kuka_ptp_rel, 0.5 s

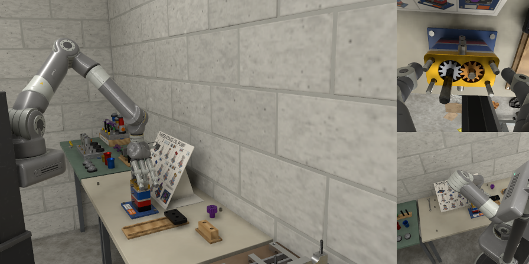R joints -22 47 -57 126 48 52 33, 438 -193 134, -1 0 -100, -56 -83 0, 125, tips 0 -75 176, 30 124 158, 0 73 178, -30 123 158. Torso joints 867. Base. Camera -707 -1123 645, 86 47 -21, 48 -88 -3

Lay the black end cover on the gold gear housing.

PTP_REL {A1 -2.87, A2 -4.96, A3 -7.01, A4 -2.82, A5 -10.84, A6 5.98, A7 4.02}
GRIP(125.3)
SET_thumb({thumb_x 0.0, thumb_y 0.1, thumb_z -1.0})
